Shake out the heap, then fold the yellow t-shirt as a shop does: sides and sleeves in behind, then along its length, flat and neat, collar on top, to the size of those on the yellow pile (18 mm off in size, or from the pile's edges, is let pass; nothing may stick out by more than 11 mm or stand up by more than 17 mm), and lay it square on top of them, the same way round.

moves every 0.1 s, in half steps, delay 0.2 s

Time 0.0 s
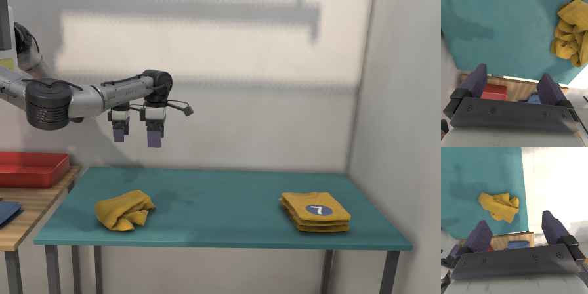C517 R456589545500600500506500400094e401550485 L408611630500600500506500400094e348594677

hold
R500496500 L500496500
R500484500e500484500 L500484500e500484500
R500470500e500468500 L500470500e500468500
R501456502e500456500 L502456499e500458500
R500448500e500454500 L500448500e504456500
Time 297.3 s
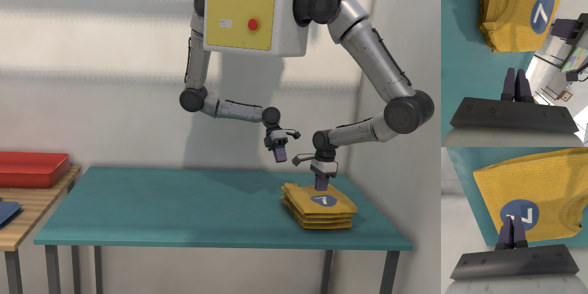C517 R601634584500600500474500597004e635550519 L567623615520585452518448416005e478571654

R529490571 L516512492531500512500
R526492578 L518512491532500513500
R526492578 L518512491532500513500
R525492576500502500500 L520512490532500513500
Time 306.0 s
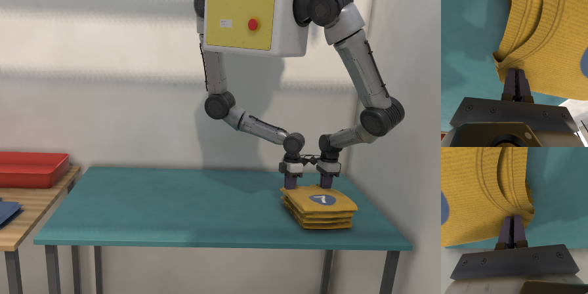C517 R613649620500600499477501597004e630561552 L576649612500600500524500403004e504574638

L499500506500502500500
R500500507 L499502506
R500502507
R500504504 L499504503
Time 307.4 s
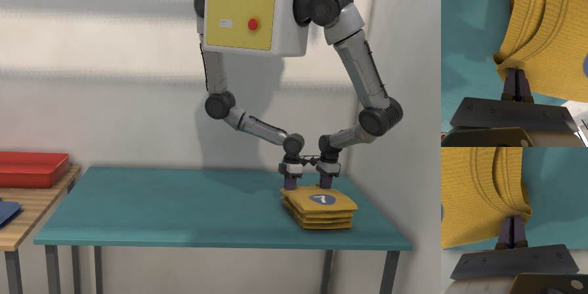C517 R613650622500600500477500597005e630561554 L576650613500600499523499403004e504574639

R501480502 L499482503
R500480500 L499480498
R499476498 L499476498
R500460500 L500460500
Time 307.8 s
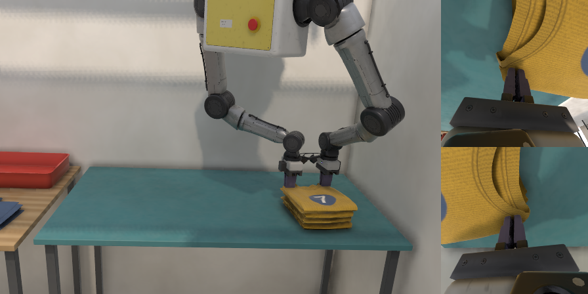C517 R614647622500600500477500597004e631560552 L576647614500600500523500403004e503574641

R503442501 L500442500
R503434501 L499434498
R502438499 L497438499
R500460500 L498460501
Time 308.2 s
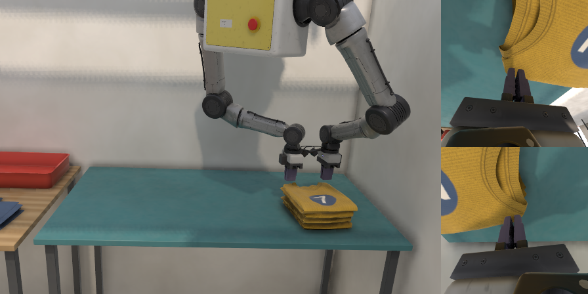C517 R614635622500600501477499597004e635557549 L576635614500600500523500403004e501574642

hold
hold
hold
hold
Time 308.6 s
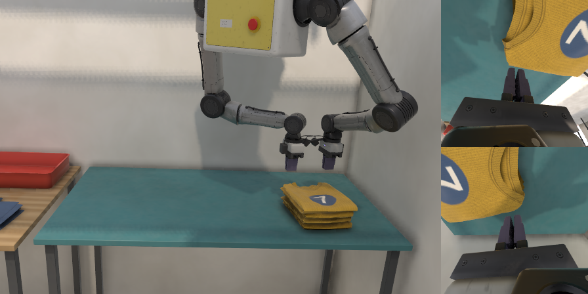C517 R614630622500600501477499597004e637555548 L576630614500600500523500403004e500574643

hold
R505500497500516500500 L496500498500484500500
R509502495500532500500 L493500493500468500500
R512502493500538500500e484510482 L491502489500462500500
R510502494500540500500 L490502492500462500500
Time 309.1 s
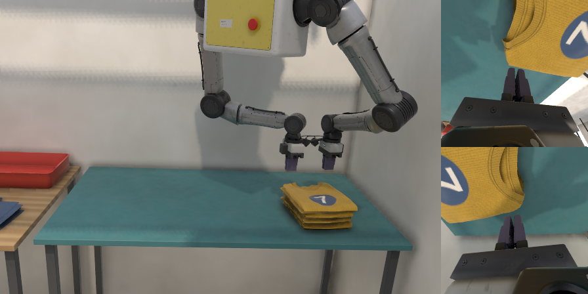C517 R615630621500600501488499599004e636556547 L575630613500600500534500406004e499574641

R510502494500540500500 L490502495502462499500
R510502494500538500500 L489500493502462499500e485502476
R513500494500538500500 L490500492500462500500
R513500494500540500500 L491500494500460500500
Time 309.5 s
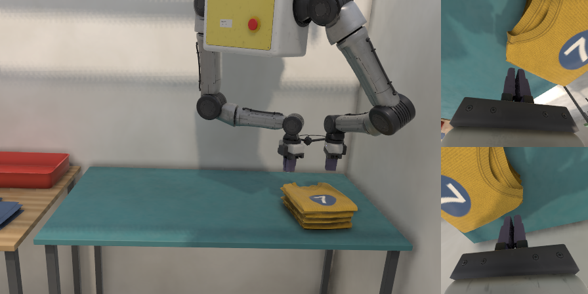C517 R617630620500600501517499599004e633558544 L573630611500600500558500419004e495575634

R513502494500538500500 L490502492500460500500
R510502494500538500500 L490502492500462500500
R510502494500538500500 L491502494500462500500
R510500494500538500500 L490502492500462500500
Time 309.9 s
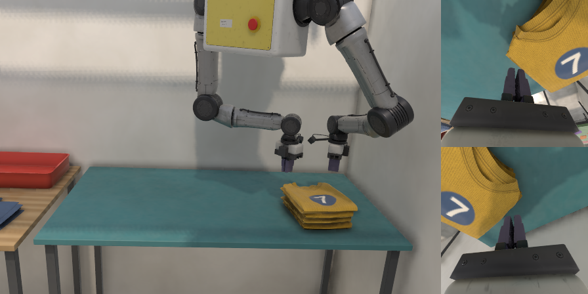C517 R620631619500600501544500590004e631559542 L571631610500600500579500439004e492575628

R512502493499540498500 L490500492500462500500
R513502494500540500500 L490500492500462500500
R511502495500538500500 L491500494500462500500
R510500494500538500500 L490502492500462500500e489496471
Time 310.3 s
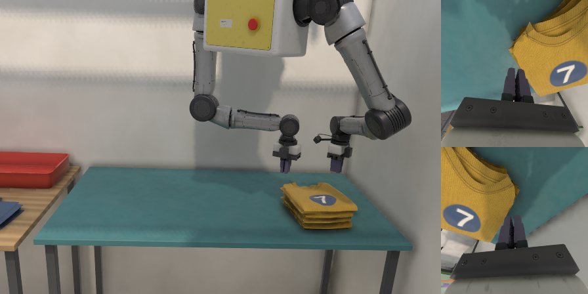C517 R622631618500600500565499576004e628560539 L569631609500600500592500460004e489574620

R510500494500538500500 L490502492502462499500e490496473
R510502494500538500500 L491502494502462499500
R511502495500538500500 L492500491500462500500
R511502495500538500500 L490500492500462500500
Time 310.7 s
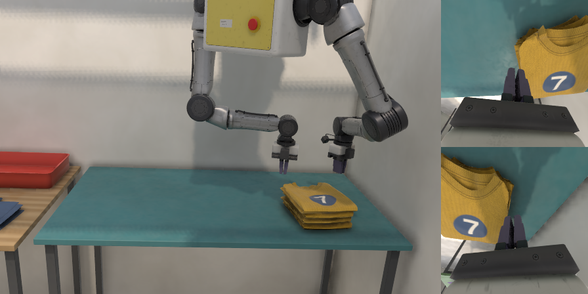C517 R624631616500600500586500552004e625562537 L567631607500600501600500491004e486573614

R510500494500538500500 L489500493500462500500
R510500494500536500500 L491502494500464500500
R507500496500524500500 L495500496500478500500
hold
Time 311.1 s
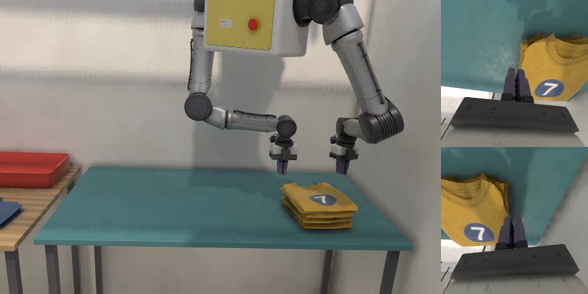C517 R626631615500600500596500529004e622563536 L565631605500600500599500516004e484572606

hold
L500500500500500500500
R500502500 L502502499
R500512500e498512501 L500512500e500512504
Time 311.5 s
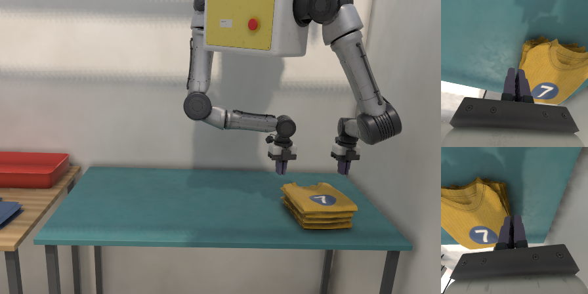C517 R627631615500600500598500522004e622563536 L565631605500600500598500522004e484571605

R500526500e498528501 L500526500e500528504
R500540500e501540502 L498540501e499540503
R500544500e501542502 L499544498e500544500
R500542500e500542500 L500542500e500544500
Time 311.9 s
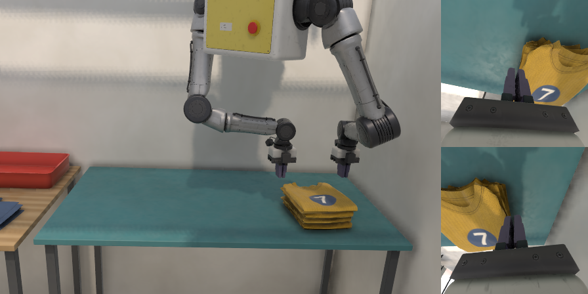C517 R627637615500600500598500522004e621568536 L565636605500600500598500522004e484576606

R500528500e500532500 L500528500e500534500
L500512500
hold
hold
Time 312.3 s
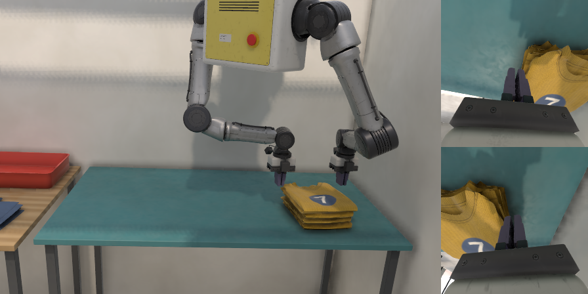C517 R627643615500600500598500522004e622575536 L565642605500600500598500522004e484583606

hold
hold
R498518501 L501518502
R497536502 L499534503
R495542503 L498542504
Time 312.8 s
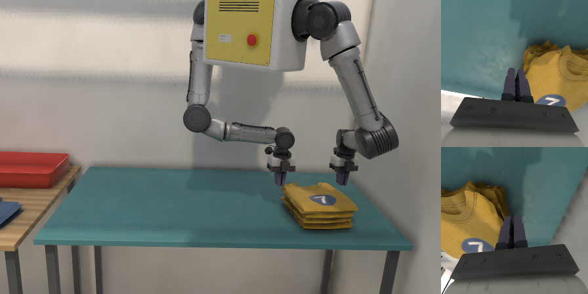C517 R627643615500600500598500522004e621575536 L565643605500600500598500522004e484583606

R496538505 L498538504
R497524502 L505524504
R494508499498500501500 L508508502
R493500497 L510500501
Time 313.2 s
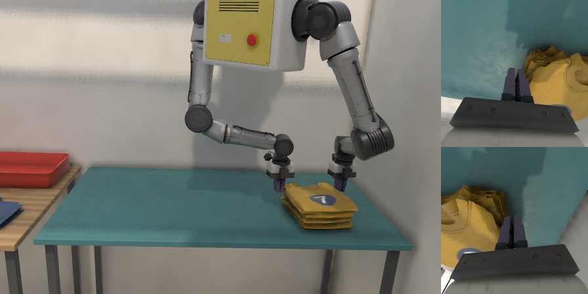C517 R626651616500600500598500522004e619577539 L565651606500600500598500522004e486583607

R492500498 L508500502
R491500501 L508500502
R493500500 L507500500
R493500497 L509500499
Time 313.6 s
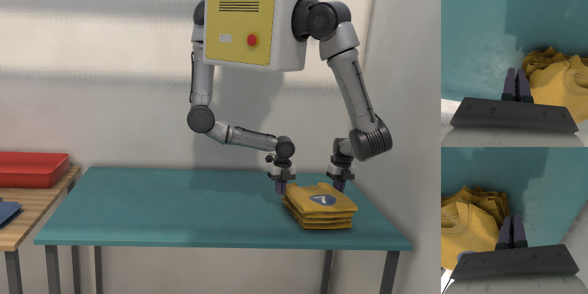C517 R624651615499600500597501522004e618577539 L567651606500600500598500522004e488583608

R493500497 L508500502
hold
R498500501
hold
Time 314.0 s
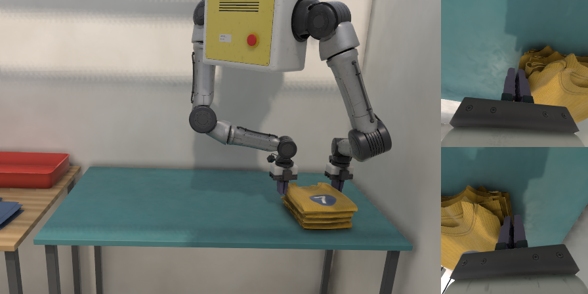C517 R623651615499600500598501522004e618577539 L568651606500600500598500522004e489583608

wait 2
R504500500 L496500498
R509500499 L491500496
R511500498501500497500 L490502495
R511500498 L490502495
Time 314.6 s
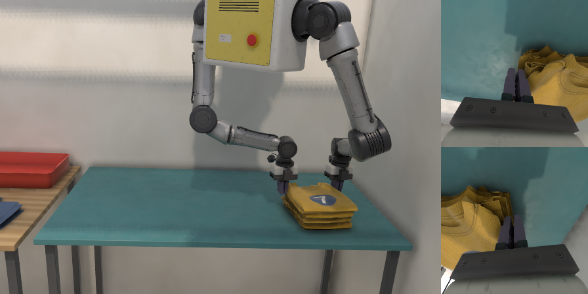C517 R624651615499600500597501522004e618577539 L567651606500600500598500522004e489583607

R511500498 L488500496498500501500
R512500497 L490500495
R512500485 L497500483
R510500470 L505500469
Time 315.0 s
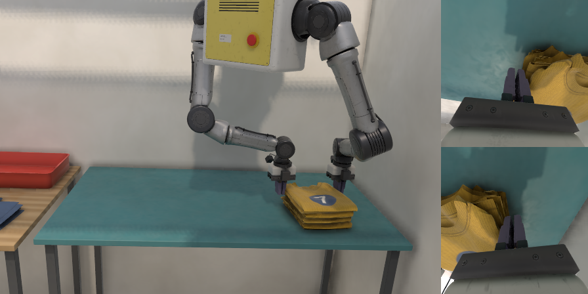C517 R626651614501600500597499522004e619576538 L565651605500600500598500522004e487583607

R510500459 L508500460e509496485
R508500460 L508500460e509496485
R509500464 L508498463e508496483
R509500464 L506500464
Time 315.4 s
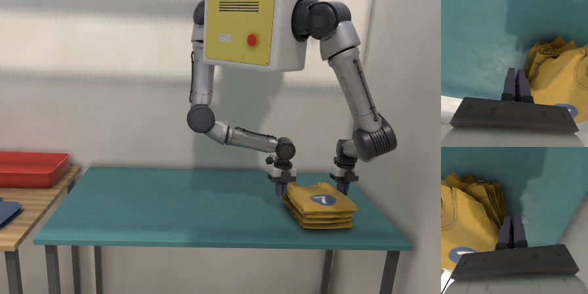C517 R628651607501600500598499522004e620574532 L566651598500600500598500522004e488582604

R507500477 L504500476
L502500492
hold
hold
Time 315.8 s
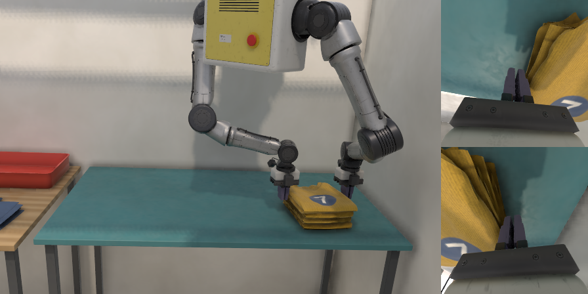C517 R630651603501600500597499522004e621573528 L567651593500600500598500522004e490581601

hold
hold
R500500500
R497500499 L502500499
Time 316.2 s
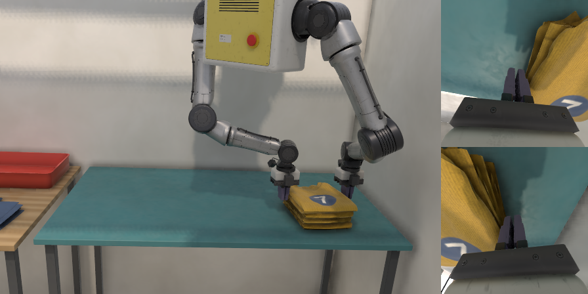C517 R630651603501600500597499522004e621573528 L567651593500600500598500522004e489581601

R494500499 L504500500
R493500497 L508500502
R492500498 L508500502
R493500500 L508500502
R493500500 L507500500
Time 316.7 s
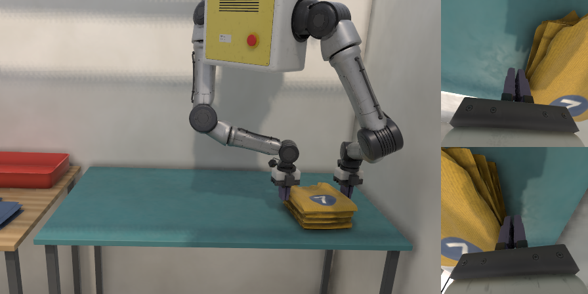C517 R629651602501600500598499522004e621573527 L568651593500600500598500522004e491582601

R493500500501500502500 L508500502
R493500497 L507500500500498500500
R493500497 L507500500
R492500498 L507500500e507504512
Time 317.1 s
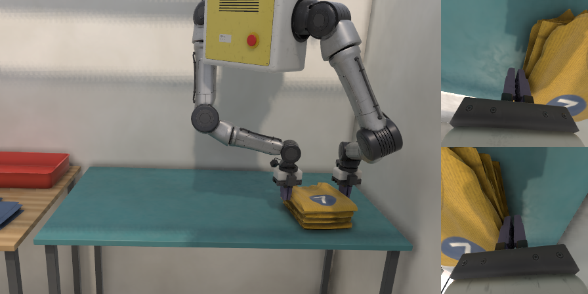C517 R627651602500600500597500522004e620573527 L570651593500600500597500523004e492582601

R493502500 L510498501e508506521
R493502500 L509500504e509506523
R494500499 L507500500e505504516
L503500501
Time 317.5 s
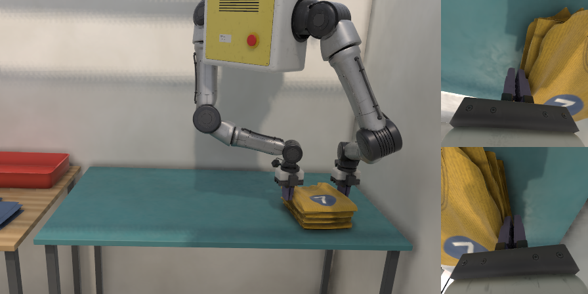C517 R626652602500600500597500522004e620573527 L572651593500600500597500523004e494582604

hold
hold
hold
hold
hold
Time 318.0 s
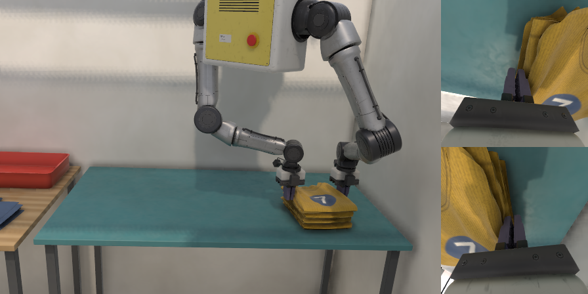C517 R625651602500600500597500522004e619573526 L572651594500600500597500523004e495583605

hold
Le498502508
Le500506523
Le503508536
L498500501502500499500e502508534
R507500500 L492500498e495504519
R512500500 L486500497
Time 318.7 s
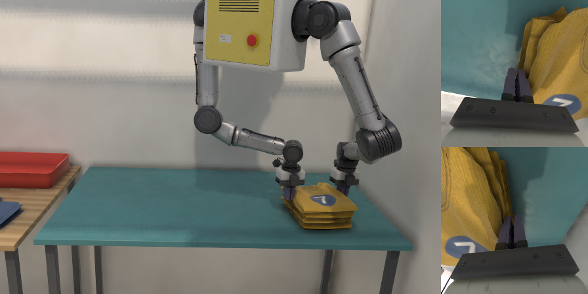C517 R625651602500600500597500522004e619573526 L572651594500600500597500523004e495584611

R515500502 L485500495
R515500502 L485502495500502500500
R514498503 L483502496
R514498492 L488500488
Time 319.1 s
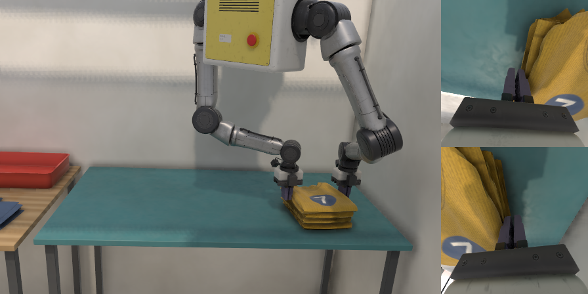C517 R628652602500600500598500522004e621573527 L569651593500600500597500522004e492584611

R513500471 L497498469
R514500449 L508498448
R516500441 L511500442
R511500453 L508500453
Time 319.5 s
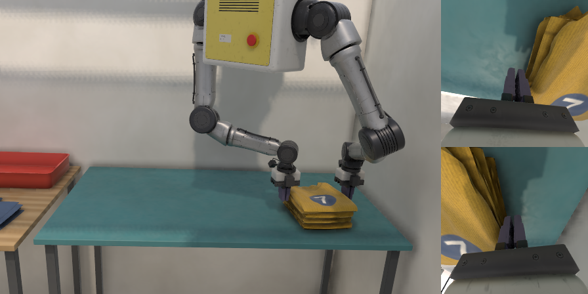C517 R631651597500600500598500522004e622571523 L568651587500600500598500522004e492583608

R506500475 L504500476
hold
hold
hold
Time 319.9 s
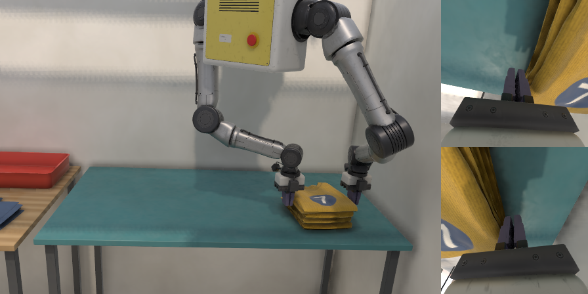C517 R632651590500600500597500522004e623568518 L569651580500600501598500522004e495582604

Le501504513
Le508508533
L500500500e515512547
Le518510552
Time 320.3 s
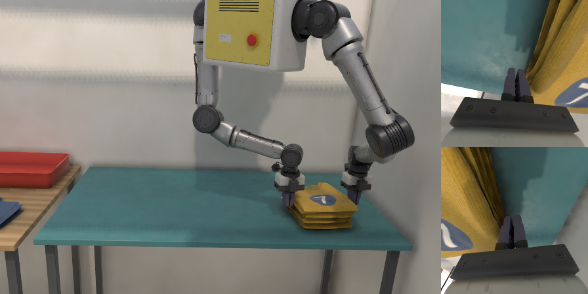C517 R632651590500600500597500522004e623568518 L569651580500600500598500522004e495583607

Le520508551
R496500500 L504502502
R492502502 L508502505
R488502500498500501500 L510500501
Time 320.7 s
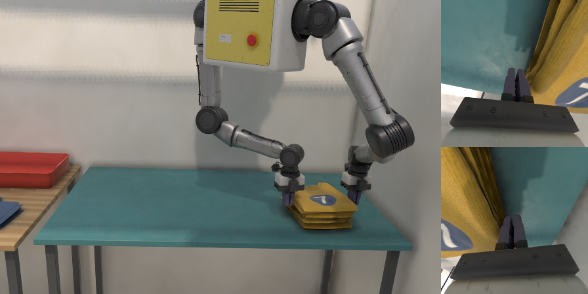C517 R632651590500600500598500522004e623568518 L570651581500600501598500522004e499585616

R488500500 L511498503
R491500501 L512500504
R491500501 L509500504
R489500502 L509500504
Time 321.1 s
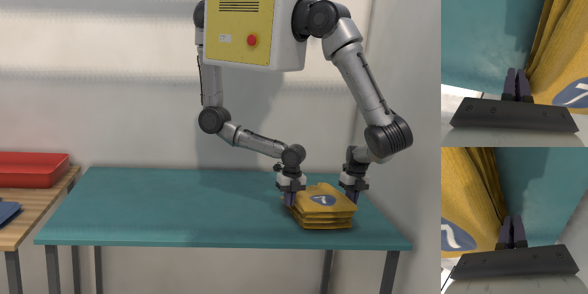C517 R630651591500600500598500522004e622568518 L572651581500600501598500522004e501585616

R489500502 L510500505
R491500501 L510500505
R491500501 L509500504
L507500503498500501500
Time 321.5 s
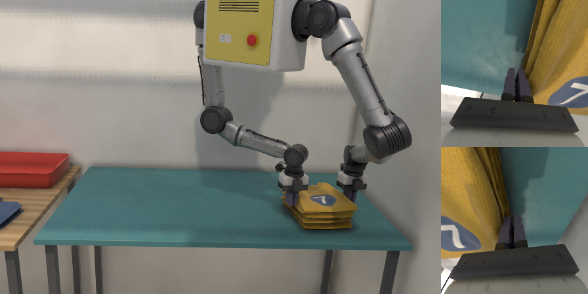C517 R628651591500600500598501522004e621569518 L574652582500600500598500522004e503585616

Le505502509
R500500500
hold
R504500500 L493500497
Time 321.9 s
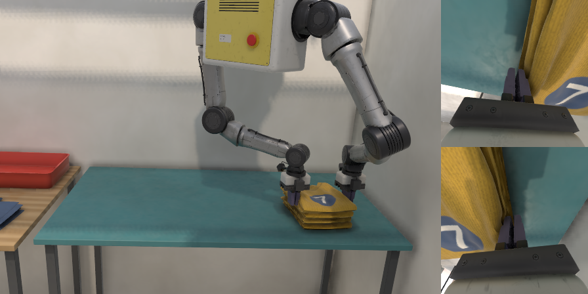C517 R627651591500600500597500522004e621569518 L575651583500600500598500522004e504585617

R510500501 L488500496
R514500501 L485500495
R513500499 L486500497
R513500499 L486500497
